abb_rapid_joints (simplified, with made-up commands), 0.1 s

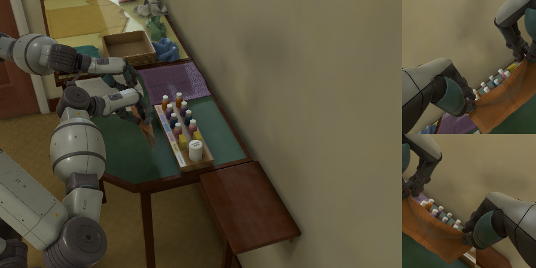R joints 63 40 -73 135 -13 -86 70, 595 -23 165, 50 0 -87, 86 14 49, 0, tips 22 43 155, 31 63 155, 5 62 155. L joints 31 47 -36 139 -7 -66 52, 594 155 162, 50 -1 -87, -86 14 -49, 0, tips 22 -43 154, 30 -63 155, 6 -62 154. Torso joints 490. Base. Camera 379 -1128 1134, 26 68 -68, 94 -33 3
T_ROB_R: MoveAbsJ [62.7,39.9,-73.2,135.1,-13.4,-85.8,69.9], v10, fine, tool0;
T_ROB_R: g_MoveTo 0.0;
T_ROB_R: Set_thumb [22.3,43.3,154.9];
T_ROB_R: Set_index [31.0,63.4,155.1];
T_ROB_R: Set_middle [4.7,62.0,155.4];
T_ROB_L: MoveAbsJ [31.0,46.8,-35.5,138.8,-7.4,-66.5,51.6], v10, fine, tool0;
T_ROB_L: g_MoveTo 0.0;
T_ROB_L: Set_thumb [22.2,-42.6,154.4];
T_ROB_L: Set_index [30.3,-62.9,155.0];
T_ROB_L: Set_middle [5.8,-61.8,154.3];
Set_torso [489.6];
Set_base [0.0,0.0,0.0];

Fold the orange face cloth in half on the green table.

T_ROB_R: MoveAbsJ [61.0,40.1,-73.7,137.6,-15.4,-87.6,69.8], v150, fine, tool0;
T_ROB_R: Set_thumb [23.4,69.1,146.4];
T_ROB_R: Set_index [29.4,50.7,150.0];
T_ROB_R: Set_middle [6.0,54.3,151.4];
T_ROB_L: MoveAbsJ [28.4,47.5,-35.2,141.4,-9.3,-67.1,52.3], v150, fine, tool0;
T_ROB_L: Set_thumb [23.8,-66.1,146.5];
T_ROB_L: Set_index [28.9,-48.2,149.3];
T_ROB_L: Set_middle [6.2,-56.3,151.8];
Set_base [0.4,0.0,0.0];
